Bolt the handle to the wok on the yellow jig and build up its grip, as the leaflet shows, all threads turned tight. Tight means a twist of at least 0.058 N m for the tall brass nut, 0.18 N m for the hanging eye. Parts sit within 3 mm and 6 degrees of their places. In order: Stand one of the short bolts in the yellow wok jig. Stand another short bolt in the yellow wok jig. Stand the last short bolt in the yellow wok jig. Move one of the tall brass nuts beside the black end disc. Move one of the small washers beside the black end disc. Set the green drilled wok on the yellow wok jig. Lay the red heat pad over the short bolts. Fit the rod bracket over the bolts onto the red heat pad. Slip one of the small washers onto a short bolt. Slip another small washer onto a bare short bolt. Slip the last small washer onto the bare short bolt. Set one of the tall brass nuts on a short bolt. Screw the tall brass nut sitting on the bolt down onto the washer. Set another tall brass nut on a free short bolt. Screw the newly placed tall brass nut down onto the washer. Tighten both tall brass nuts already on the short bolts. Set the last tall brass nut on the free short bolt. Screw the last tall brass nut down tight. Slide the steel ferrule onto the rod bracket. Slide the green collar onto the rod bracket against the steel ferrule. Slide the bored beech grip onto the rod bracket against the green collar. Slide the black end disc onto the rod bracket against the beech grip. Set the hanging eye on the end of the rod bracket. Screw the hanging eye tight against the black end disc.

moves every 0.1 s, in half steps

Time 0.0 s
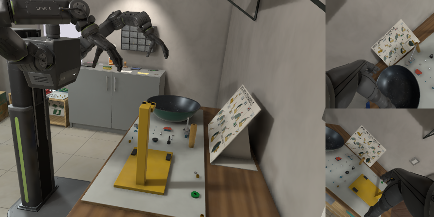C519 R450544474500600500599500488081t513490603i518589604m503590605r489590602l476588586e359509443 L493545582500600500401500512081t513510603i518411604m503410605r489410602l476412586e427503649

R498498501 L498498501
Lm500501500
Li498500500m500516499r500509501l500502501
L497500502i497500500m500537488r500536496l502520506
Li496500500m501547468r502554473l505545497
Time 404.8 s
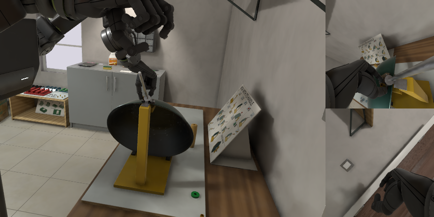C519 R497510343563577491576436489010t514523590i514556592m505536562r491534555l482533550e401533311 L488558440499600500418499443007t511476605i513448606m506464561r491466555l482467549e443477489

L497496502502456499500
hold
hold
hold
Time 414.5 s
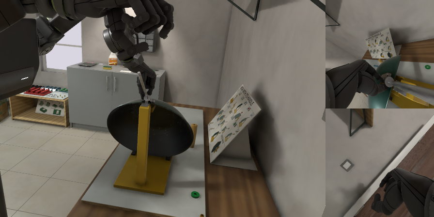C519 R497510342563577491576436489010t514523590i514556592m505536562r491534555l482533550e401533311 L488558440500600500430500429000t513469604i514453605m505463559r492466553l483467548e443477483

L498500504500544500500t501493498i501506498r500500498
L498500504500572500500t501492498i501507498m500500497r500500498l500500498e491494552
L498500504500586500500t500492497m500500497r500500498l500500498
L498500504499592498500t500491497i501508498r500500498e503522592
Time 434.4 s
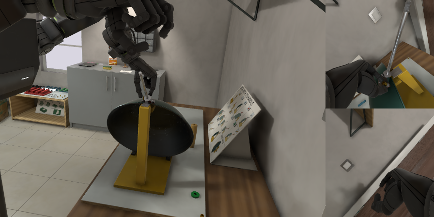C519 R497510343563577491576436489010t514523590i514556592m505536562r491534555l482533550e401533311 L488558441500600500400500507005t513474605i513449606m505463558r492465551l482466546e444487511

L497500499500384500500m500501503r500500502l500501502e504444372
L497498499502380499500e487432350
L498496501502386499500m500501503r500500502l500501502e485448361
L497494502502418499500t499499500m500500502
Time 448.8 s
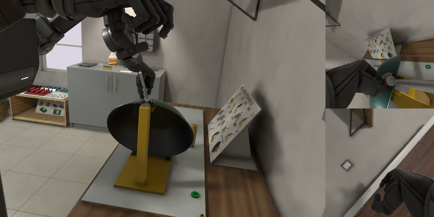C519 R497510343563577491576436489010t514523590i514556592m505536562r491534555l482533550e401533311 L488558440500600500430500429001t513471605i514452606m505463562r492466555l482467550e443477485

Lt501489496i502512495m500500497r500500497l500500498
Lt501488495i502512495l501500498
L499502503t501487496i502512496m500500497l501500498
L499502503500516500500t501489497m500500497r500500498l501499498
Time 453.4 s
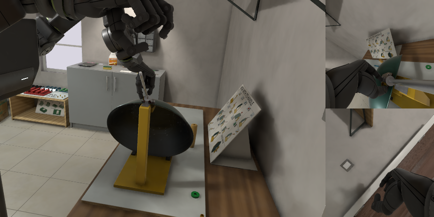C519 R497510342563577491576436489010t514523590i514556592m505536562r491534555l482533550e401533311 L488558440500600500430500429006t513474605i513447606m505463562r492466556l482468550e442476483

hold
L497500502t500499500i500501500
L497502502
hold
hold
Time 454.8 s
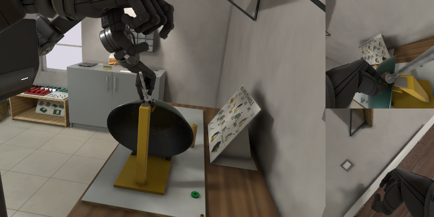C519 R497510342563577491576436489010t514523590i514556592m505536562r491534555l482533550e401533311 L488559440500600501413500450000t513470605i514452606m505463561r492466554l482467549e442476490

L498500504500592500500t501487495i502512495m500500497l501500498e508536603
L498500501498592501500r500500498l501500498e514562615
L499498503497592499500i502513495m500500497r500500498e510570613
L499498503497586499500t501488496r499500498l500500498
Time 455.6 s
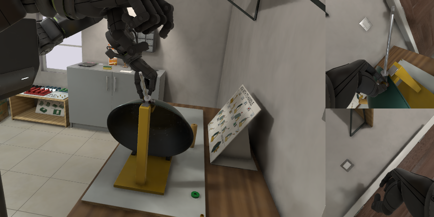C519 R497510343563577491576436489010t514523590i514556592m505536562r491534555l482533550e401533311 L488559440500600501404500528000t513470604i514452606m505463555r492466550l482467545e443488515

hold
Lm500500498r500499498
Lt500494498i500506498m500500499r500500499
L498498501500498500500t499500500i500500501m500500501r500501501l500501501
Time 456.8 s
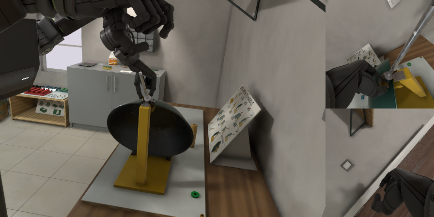C519 R497510343563577491576436489010t514523590i514556592m505536562r491534555l482533550e401533311 L488559441499600500406499466004t513473605i514449605m505464557r492467551l482467545e445481499

L496496501501402497500m500499503r500499503l500500503
L497496502501438497500m500500502r500499503
Lm500500502l500500502
Lm500500502r500500502
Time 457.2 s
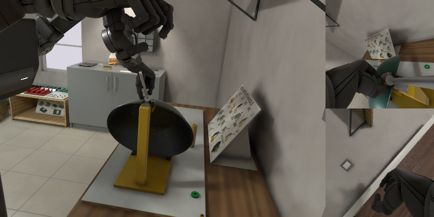C519 R497510342563577491576436488010t514523590i514556592m505536562r491534555l482533550e401533311 L488558440500600500429500429005t513473605i513448605m505464560r492466554l482467548e443477484

Lm500500502l500500502
hold
hold
hold
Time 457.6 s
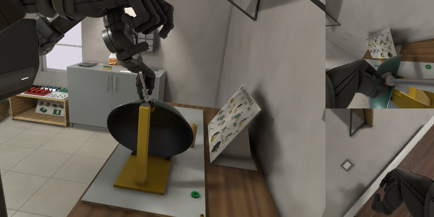C519 R497510343563577491576436489010t514523590i514556592m505536562r491534555l482533550e401533311 L488558441500600500430500429005t513473605i513448605m505464562r492466555l482467550e443477484

Lt500497500i500503500
Lt500495500i501505500
Lt500495500i501505500
L498500501t499500500i501506500
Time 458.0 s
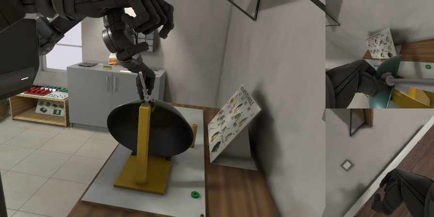C519 R497510343563577491576436489010t514523590i514556592m505536562r491534555l482533550e401533311 L488558441500600500430500429001t513471605i514451606m505464562r492466555l482467550e443477484

Lt500496498i500504498
Lt501491497i501508497m500500498r500500498l500500498
Lt502485495i502511495m500500497l501500498
Lt501487496r500500497
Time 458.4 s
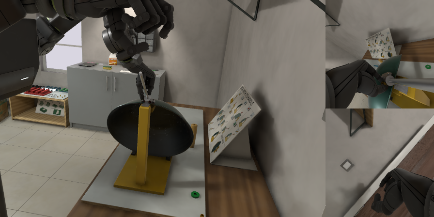C519 R497510343563577491576436489010t514523590i514556592m505536562r491534555l482533550e401533311 L488558440500600500430500429000t513471604i514452605m505464561r492466554l482467549e443477484

Li502512496m500500497l501499498
Li501512495m500500497r500500498
L498500504500504500500r500500498l500500498
L498500504500530500500e495496518
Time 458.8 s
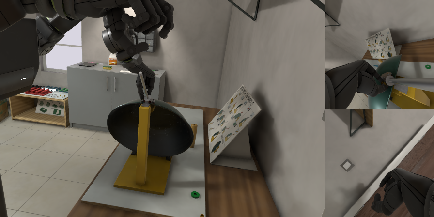C519 R497510343563577491576436489010t514523590i514556592m505536562r491534555l482533550e401533311 L488559440500600500429500429000t512470604i513452605m505463557r492466552l483467547e443477484

L498500504500558500500i502511496m500500497r500500498l500500498
L497500502500580500500
L497500502500590500500t502488496r500500498l500499498
L498500501500592500500m500499498r500500498e510538602
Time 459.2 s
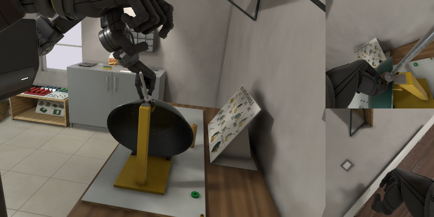C519 R497510342563577491576436489010t514523590i514556592m505536562r491534555l482533550e401533311 L488559440500600500410500456000t513470604i513452605m506463555r492466550l482467545e442476493

L498500501500592500500e518566620
L499500503497592499500e515578620
L499498503497586499500r499499499l500499499
L499498503499562498500
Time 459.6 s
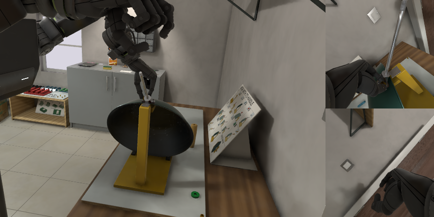C519 R497510343563577491576436489010t514523590i514556592m505536562r491534555l482533550e401533311 L488559440500600501400500508000t513470604i513452605m506462553r492466548l482466544e443486512

hold
L498500501
Lr500499499
hold
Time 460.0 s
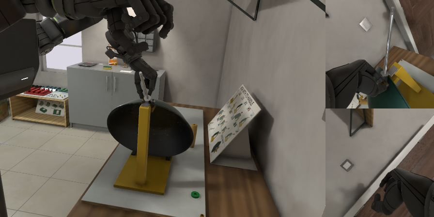C519 R497510343563577491576436489010t514523590i514556592m505536562r491534555l482533550e401533311 L488559440500600500404500529000t513470604i513452605m506462553r491464547l482465543e443489515

hold
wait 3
L498498501500498500500t500494498i501506498
Lt501500500i500501500
L498498501500496500500t500501500i500499500
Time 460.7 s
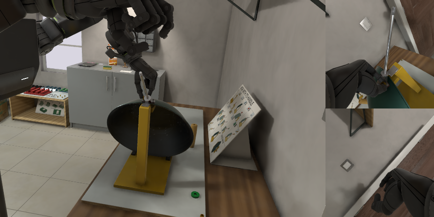C519 R497510343563577491576436489010t514523590i514556592m505536562r491534555l482533550e401533311 L488558440500600500404500528002t513471605i513451606m506462553r491464547l482465543e443488515

L498498501500488500500t500501500i500498500
L497498502500456500500t500502500i500498500
L497498502500420500500i500498500e516478434
L496498501500396500500e515466403
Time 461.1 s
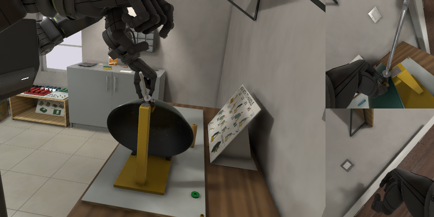C519 R497510343563577491576436489010t514523590i514556592m505536562r491534555l482533550e401533311 L488558441499600500400499499005t513473605i513449606m506462553r491464547l482465543e444487511

L497498499500386500500m500500503r500502502l500501501e502446374
L497498499502382499500m500500504r500501505l500502504e486436353
L498496501502386499500t499500500m500501503r500501504l500501503e485452361
L497494502501418497500m500501505
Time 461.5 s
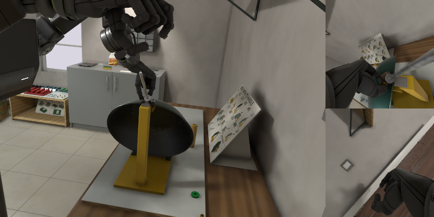C519 R497510342563577491576436488010t514523590i514556592m505536562r491534555l482533550e401533311 L488558440499600500422499438005t513473605i513448606m506463557r492466551l482467546e443478489

L497496502501456497500r500500502l500500501
Lm500500504l500500501
hold
Lm500500502r500500502l500500501
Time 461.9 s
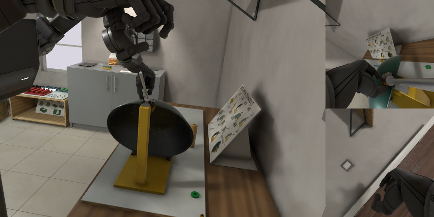C519 R497510343563577491576436489010t514523590i514556592m505536562r491534555l482533550e401533311 L488558441500600500430500429005t512473605i513448606m506463561r492466553l481466547e443477484

Ll501500501
Lr500500502
Lt500494500i500506500r500500502l501501503
hold
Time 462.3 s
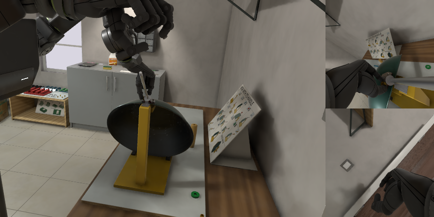C519 R497510342563577491576436489010t514523590i514556592m505536562r491534555l482533550e401533311 L488558440500600500430500429002t512471605i513450606m506464562r492466555l482467549e443477484

Lt500494500i500507500
L498500504t501496498i501505498
Lt501491497i502509496m500500499r500500498l500499499
Lt501487495i502514494m500500497l500500498
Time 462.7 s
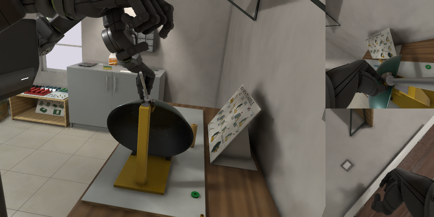C519 R497510343563577491576436489010t514523590i514556592m505536562r491534555l482533550e401533311 L488558440500600500430500429000t513471605i513452607m506464562r492466555l482467550e443477484

Li502513494r500500497l501500498
L498500501i502512495m500500497l501500498
L498500501500516500500m500500497r500500498l501500498
L499500503500544500500r500500498l500500498
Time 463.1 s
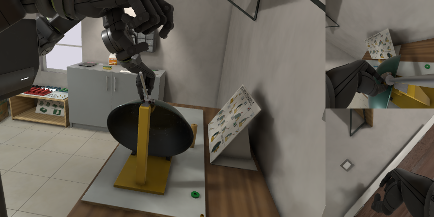C519 R497510342563577491576436489010t514523590i514556592m505536562r491534555l482533550e401533311 L488558440500600500426500432000t512470605i513452606m506463558r492466552l483467547e443477484

L499500503500570500500e492494553
L498500504500586500500m500500497r500500498l500500498
L497500502500592500500e503524594
L498500501500592500500r500500498l500500498e516554614
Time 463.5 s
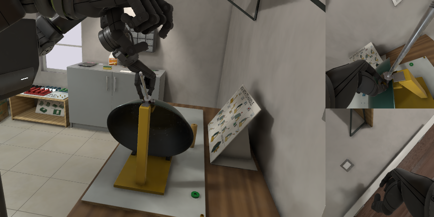C519 R497510343563577491576436489010t514523590i514556592m505536562r491534555l482533550e401533311 L488559440500600501403500475000t512469604i513452606m506463555r492466550l482467545e442477495

L499500503498592501500t502488496m500499498r500500498l500499498e519576622
L499500503497590499500
L499500503499576498500
L499500503499546498500r500499499l500499499
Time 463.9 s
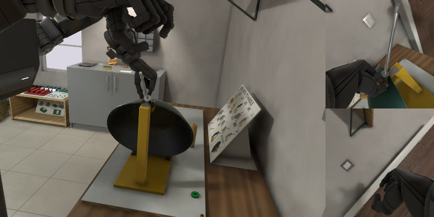C519 R497510343563577491576436489010t514523590i514556592m505536562r491534555l482533550e401533311 L488559440500600501403500524000t513470605i513452606m506462553r492466548l482466543e443487513

hold
L498500501
hold
Lr499499499
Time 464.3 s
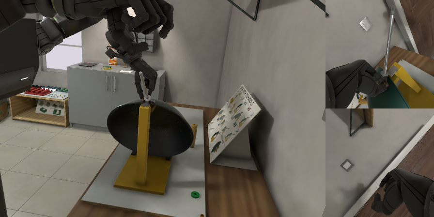C519 R497510343563577491576436489010t514523590i514556592m505536562r491534555l482533550e401533311 L488559440500600500404500528000t513470605i513452606m506462553r492465548l482465543e443488515

Lt501491497i502509497
Lt500497499i500503499r500499500
L498498501500498500500t500501500i500499500r501501501
L498498501500496500500t500501500
L498496501500488500500t500502500i500498500
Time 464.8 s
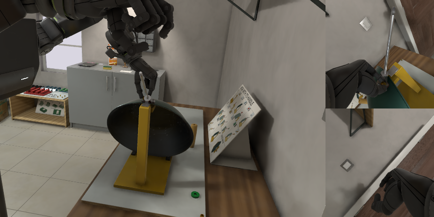C519 R497510343563577491576436489010t514523590i514556592m505536562r491534555l482533550e401533311 L488558440500600500404500527002t513472605i513451606m506462553r492465548l482465543e443488515

L497498502500456500500t500502500i499498500
L497498502500420500500t500502500i499497500
L497498499500396500500t500501500m500500501r500500501l500500501e517468402
L497498499500386500500i500499500m500501504r499500503l501502502e502446374
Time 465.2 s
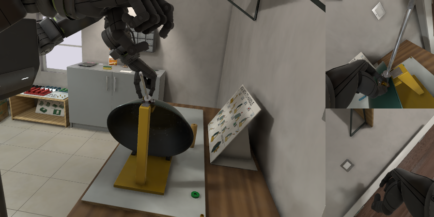C519 R497510343563577491576436489010t514523590i514556592m505536562r491534555l482533550e401533311 L488558441499600500400499491006t512474605i513448606m506462553r492466548l482465543e445486507

L497498499502382499500m500501503l500501504e486434353
L497496502502386499500m500501506r500500505l500501503e485450361
L497496502501418497500
L497496502501456497500m499500504r500500504l500500503
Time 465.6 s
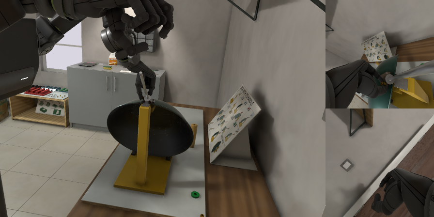C519 R497510342563577491576436488010t514523590i514556592m505536562r491534555l482533550e401533311 L488558440500600500425499434005t513474605i513448606m506464559r492466553l482467547e443477486

L498498504502484499500
Lm500500502
Ll500500501
hold
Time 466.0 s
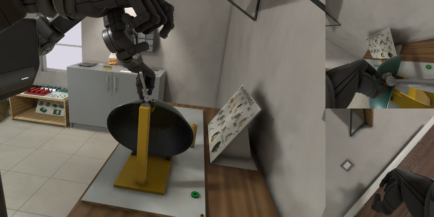C519 R497510343563577491576436489010t514523590i514556592m505536562r491534555l482533550e401533311 L488558441500600500430500429005t513474605i513448606m505464562r492466555l482467549e443477484

Lt500494500i501507500l501500501
L498502501
Lt500494500i501508500
L498502504t500497499
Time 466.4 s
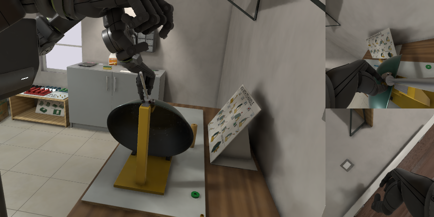C519 R497510343563577491576436489010t514523590i514556592m505536562r491534555l482533550e401533311 L488558440500600500430500429001t512471605i513451607m506464562r492466555l482467550e443477483

L498502504500516500500t501493497i502510496m500500499r500500499l500500499
L498502504500546500500t501488495i502513494m500500497r500500497l500500498
L497502502500572500500t501485495i502514494
L497500502498586501500i502513494m500500497l500500498
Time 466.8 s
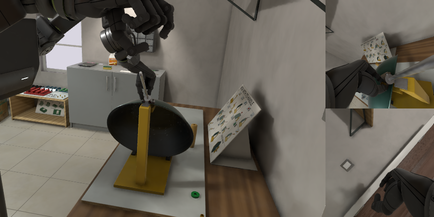C519 R497510342563577491576436489010t514523590i514556592m505536562r491534555l482533550e401533311 L488559440500600501417500444000t513471605i513453606m506464560r492466553l482467548e442476488

L497500502498590501500t501486496m500500497r500500498l500500498e502524593
L498500501498592501500t501487496r500500498e511552610
L498500501499592498500e517574619
L499500503499592498500m500500497r500500498l501499498
